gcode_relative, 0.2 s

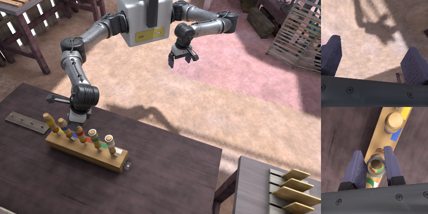R 605 -592 281, -14 -48 -87, -96 28 0, 30. L 448 3 277, 0 0 -100, 0 -100 0, 94. Base. Camera 1151 -518 983, -53 32 -79, 45 89 6

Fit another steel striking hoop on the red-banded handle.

T1 G91 G1 X-0.2 Y0.2 Z-0.6 A0.0 B0.0 C0.0 S0.0
